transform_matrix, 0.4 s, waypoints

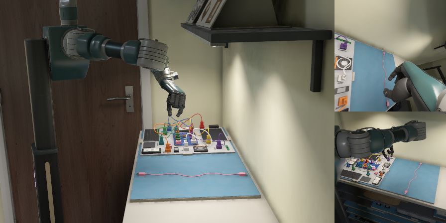R 402 -281 206, -24 -18 -95, 48 -88 5, 13, tips 15 27 125, 15 67 125, 7 44 74, -9 40 66, -21 39 60. Camera -222 -1780 593, 36 91 -23, 93 -37 -3
matrix: 0.844 0.480 -0.238 0.402 0.446 -0.876 -0.183 -0.281 -0.297 0.048 -0.954 0.206; gripper: 0.013; thumb: 0.015 0.027 0.125; index: 0.015 0.067 0.125; middle: 0.007 0.044 0.074; ring: -0.009 0.040 0.066; little: -0.021 0.039 0.060

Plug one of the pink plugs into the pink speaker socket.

matrix: 0.866 0.119 -0.485 0.336 0.097 -0.993 -0.070 -0.327 -0.490 0.014 -0.872 0.181; index: 0.015 0.067 0.126; middle: 0.006 0.043 0.074; ring: -0.010 0.040 0.065; little: -0.021 0.039 0.059
